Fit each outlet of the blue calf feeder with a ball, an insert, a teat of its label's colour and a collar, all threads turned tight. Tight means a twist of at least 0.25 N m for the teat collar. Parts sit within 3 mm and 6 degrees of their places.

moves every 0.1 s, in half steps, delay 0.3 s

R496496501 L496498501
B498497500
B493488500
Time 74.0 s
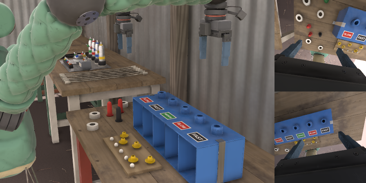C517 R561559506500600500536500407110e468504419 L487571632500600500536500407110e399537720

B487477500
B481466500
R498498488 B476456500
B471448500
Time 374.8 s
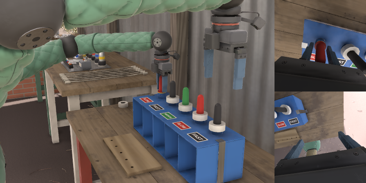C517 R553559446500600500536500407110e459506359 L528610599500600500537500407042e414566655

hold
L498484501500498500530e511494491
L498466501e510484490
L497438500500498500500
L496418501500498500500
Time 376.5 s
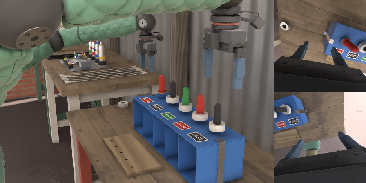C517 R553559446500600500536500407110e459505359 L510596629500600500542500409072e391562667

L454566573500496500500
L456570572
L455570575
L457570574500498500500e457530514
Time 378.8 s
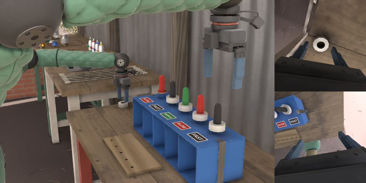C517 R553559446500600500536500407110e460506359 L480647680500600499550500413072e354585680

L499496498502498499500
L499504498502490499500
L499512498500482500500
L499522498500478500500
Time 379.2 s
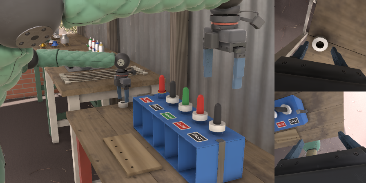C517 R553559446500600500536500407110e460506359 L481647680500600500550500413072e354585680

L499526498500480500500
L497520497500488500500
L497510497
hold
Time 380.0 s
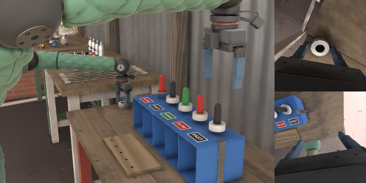C517 R553559446500600500536500407110e460506359 L480654680500600500563500422072e354587680

L499496498500500500460
L499496498500500500460
L499496498500500500490
L500496497500500500490
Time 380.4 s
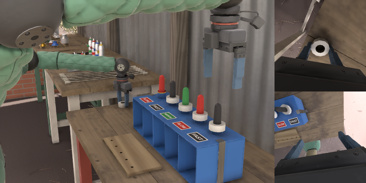C517 R553559446500600500536500407110e460506359 L480654680500600500563500422052e354587680

L499496498502500499490
hold
hold
hold
hold
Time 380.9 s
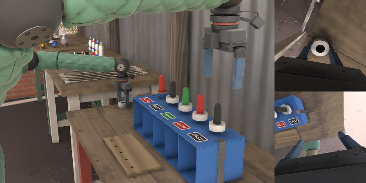C517 R553559446500600500536500407110e460506359 L480654680500600500563500422052e354587680

hold
L500484497500486500500
L501468494500474500500
L506452482500470500500
L516440466500470500500e535478495
L530434448500470500500
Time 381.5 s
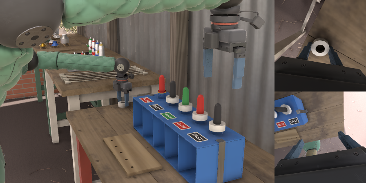C517 R553559446500600500536500407110e460506359 L481652680500600500568500427052e354587680

L537430434500470500500
L540428426500470500500
L541426423498468501500
L540426426498470501500e564466484
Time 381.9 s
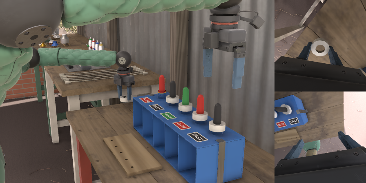C517 R553559446500600500536500407110e460506359 L485640672500600500582500443052e359582679

L539428427500470500500
L540426426500470500500
L540428426500470500500
L542428427500470500500
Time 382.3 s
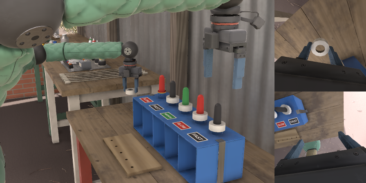C517 R553559446500600500536500407110e460505359 L493627658500600500592500461052e368577677

L540428426500470500500e571462470
L539428427500470500500
L539426427500470500500
L540428426502470499500
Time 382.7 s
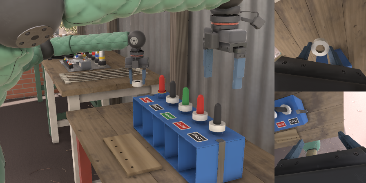C517 R553559446500600500536500407110e460505359 L503611641500600500599500485052e383568672

L540430426500470500500e570460459
L539434427499470498500
L542438425499468498500
L542460422500470500500
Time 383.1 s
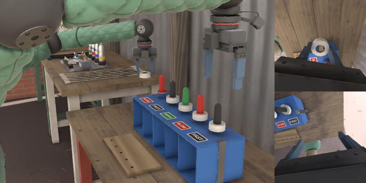C517 R553559446500600500536500407110e459505359 L512596626500600500600500507052e395559665

L542478422500470500500
L538494430500470500500e564488455
L531500443500470500500e551488461
L518506465500470497500
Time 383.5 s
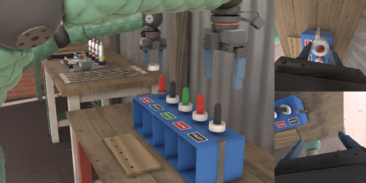C517 R553559446500600500536500407110e459505359 L521586609499600500596501530052e408553656

L506512485500472497500
L499508496499482498500
L497502500
L497498500500498500500
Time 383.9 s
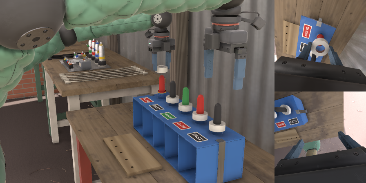C517 R553559446500600500536500407110e459505359 L528587599500600500587500550052e413551652

hold
hold
hold
L497498503
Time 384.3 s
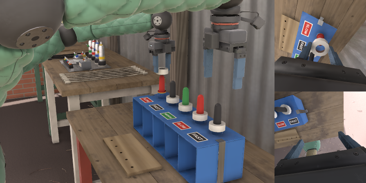C517 R553559446500600500536500407110e459505359 L528588598500600500583500555052e414551651

L497498505
L495500507
hold
hold
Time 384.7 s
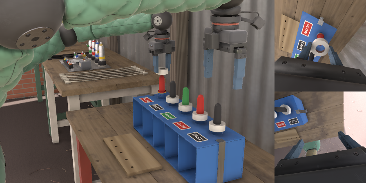C517 R553559446500600500536500407110e459505359 L528588599500600500584500555052e414551652

hold
L497508503
L497522503
L497540503
L497550500
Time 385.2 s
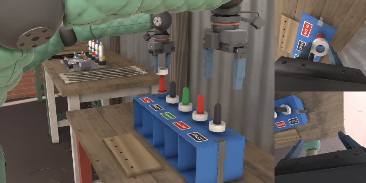C517 R553559446500600500536500407110e459505359 L528588599500600500584500555052e413552652

L497556500e511528501
L497554503e511526501
L497548503e513528500
L496536501e512522498
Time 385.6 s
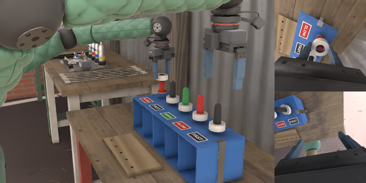C517 R553559446500600500536500407110e459505359 L527598599500600500584500555052e413557654

L497526500
L498516501
L497514500
L496510501
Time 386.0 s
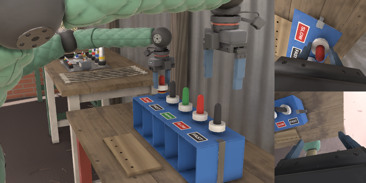C517 R553559446500600500536500407110e459505359 L527608599500600500584500555052e413560655

L497506503
hold
hold
L497504503500546500500
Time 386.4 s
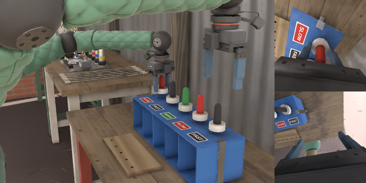C517 R553559446500600500536500407110e459505359 L527610599500600500584500555053e413561655

L497504503500592500500e515520496
L497506503500612500500
L497506503500614500500e515522496
L497506503501616502500
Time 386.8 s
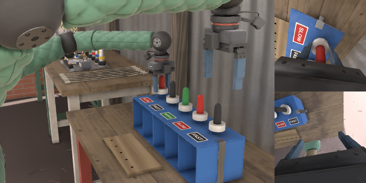C517 R553559446500600500536500407110e460505359 L527610599501600500594499535052e413562655

L497506503501616502500e512520496
L497506503501614502500
L497506503501616502500e512520496
L497506503501616502500
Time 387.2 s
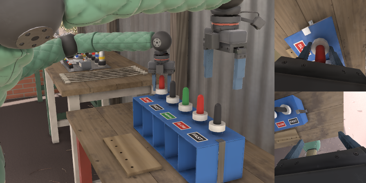C517 R553559446500600500536500407110e460505359 L528610599501600500589499455052e414565656

L497506503501616502500e513518494
L497506503500616500500
L497504503502614499500e513516494
L495504504502616499500
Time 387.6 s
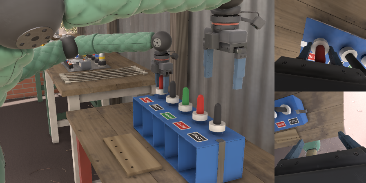C517 R553559446500600500536500407110e459505359 L528610599500600499526499404052e415568656

L495504504502618499500e513516494
L495504504502616499500
L497502503502616499500e509512495
L497502503502614499500
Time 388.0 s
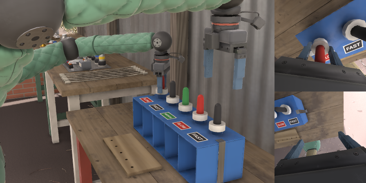C517 R553559446500600500536500407110e459505359 L528610599500600499447499415052e415570656

L497502503502616499500
L495502504502618499500e512518496
L495500504502618499500
L495500504499616498500e509510495
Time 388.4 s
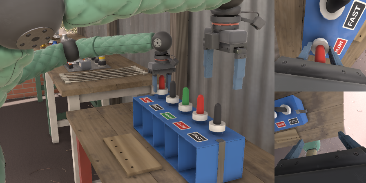C517 R553559446500600500536500407110e459505359 L528610599499600500402499482052e416573656

L497500503499614498500
L498500504499616498500e509512495
L498500504499614498500
L498500504499616498500
